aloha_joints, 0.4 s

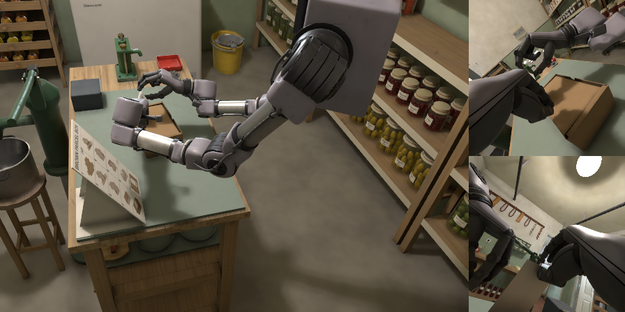R joints 11 -6 64 -51 40 52, 620 -86 998, 75 53 -39, 39 12 91, 22, tips 16 27 124, 22 63 125, 5 63 125, -11 40 66, -27 38 59. L joints 26 -4 63 -133 69 105, 575 0 933, 11 -26 -96, -39 88 -28, 0, tips 15 -41 124, 21 -51 125, 5 -50 125, -11 -51 122, -29 -52 110. Torso joints 549. Base. Camera -22 905 1726, 22 -72 -66, -94 -34 6
[0.454, -0.070, 1.104, -2.320, 1.208, 1.841, 0.00, 0.015, -0.041, 0.124, 0.021, -0.051, 0.125, 0.005, -0.050, 0.125, -0.011, -0.051, 0.122, -0.029, -0.052, 0.110, 0.196, -0.104, 1.115, -0.895, 0.694, 0.907, 0.23, 0.016, 0.027, 0.124, 0.022, 0.063, 0.125, 0.005, 0.063, 0.125, -0.011, 0.040, 0.066, -0.027, 0.038, 0.059, 0.549, 0.000, 0.000, 0.000]

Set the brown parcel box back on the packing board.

[0.454, -0.071, 1.105, -2.322, 1.208, 1.841, 0.00, 0.015, -0.044, 0.124, 0.021, -0.048, 0.125, 0.005, -0.050, 0.125, -0.012, -0.051, 0.122, -0.029, -0.052, 0.110, 0.133, -0.049, 1.207, -1.034, 0.635, 1.045, 0.22, 0.015, 0.028, 0.124, 0.022, 0.063, 0.126, 0.005, 0.063, 0.125, -0.011, 0.040, 0.065, -0.027, 0.038, 0.059, 0.549, 0.000, 0.000, 0.000]
